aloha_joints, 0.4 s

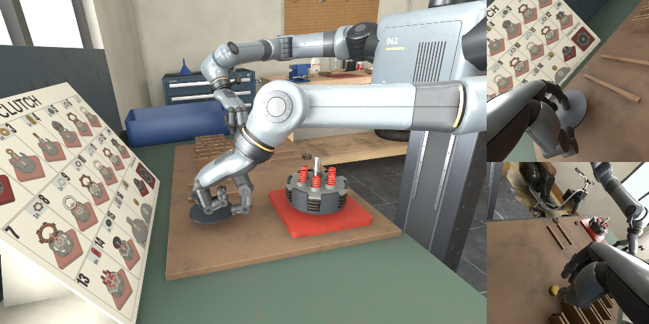R joints 57 76 -55 98 123 -71 -75, 549 -247 66, 8 2 -100, -17 99 0, 16, tips 17 30 124, 25 63 124, 6 63 125, -13 40 66. L joints 61 44 -58 79 62 -54 19, 727 128 35, 0 0 -100, -89 46 0, 16, tips 16 -25 108, 26 -70 109, 6 -45 63, -13 -42 57. Torso joints 577. Base. Camera 849 541 310, -35 -86 -38, -92 40 -6
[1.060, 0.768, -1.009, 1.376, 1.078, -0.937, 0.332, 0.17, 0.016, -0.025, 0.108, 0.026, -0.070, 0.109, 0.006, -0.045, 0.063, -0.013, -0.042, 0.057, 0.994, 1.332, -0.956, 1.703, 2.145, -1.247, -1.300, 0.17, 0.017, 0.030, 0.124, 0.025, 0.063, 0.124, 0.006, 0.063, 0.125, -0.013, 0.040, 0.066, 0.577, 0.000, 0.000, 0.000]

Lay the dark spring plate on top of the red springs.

[1.043, 0.719, -1.063, 1.576, 0.876, -1.017, 0.639, 0.01, 0.020, -0.039, 0.102, 0.025, -0.055, 0.102, 0.006, -0.045, 0.063, -0.013, -0.043, 0.057, 0.992, 1.330, -0.957, 1.704, 2.143, -1.244, -1.302, 0.17, 0.017, 0.030, 0.124, 0.025, 0.063, 0.124, 0.006, 0.064, 0.125, -0.013, 0.040, 0.067, 0.579, 0.000, 0.000, 0.000]
